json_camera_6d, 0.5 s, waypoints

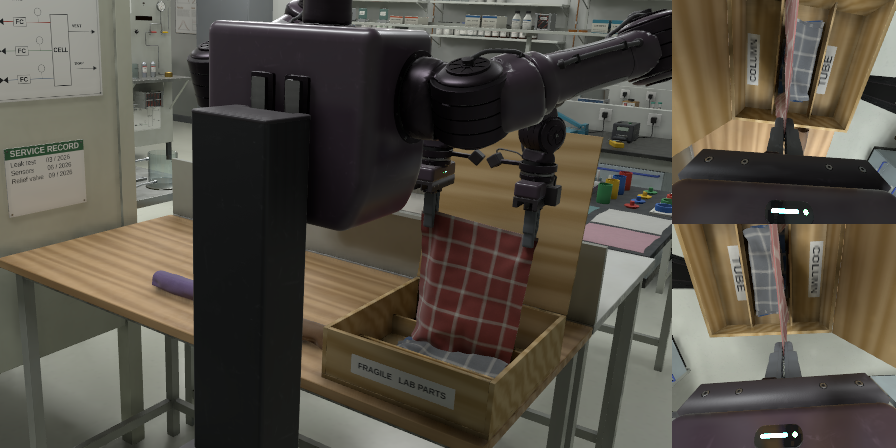R 371 32 1374, -4 96 27, 54 -21 82, 2. L 195 -7 1481, -4 96 28, -54 21 -82, 2. Base. Camera 1544, 4 -96 -28
{"right": {"position": [0.371, 0.032, 1.374], "rotation": [-0.843, -0.180, 0.507, 0.536, -0.212, 0.817], "gripper": 0.002}, "left": {"position": [0.195, -0.007, 1.481], "rotation": [0.842, 0.180, -0.508, -0.538, 0.212, -0.816], "gripper": 0.002}, "base": [0.000, 0.000, 0.000]}

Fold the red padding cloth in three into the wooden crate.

{"right": {"position": [0.350, 0.059, 1.367], "rotation": [-0.816, -0.197, 0.543, 0.576, -0.200, 0.793], "gripper": 0.000}, "left": {"position": [0.174, 0.020, 1.473], "rotation": [0.846, 0.178, -0.503, -0.532, 0.212, -0.820], "gripper": 0.000}, "base": [0.000, -0.001, 0.000]}
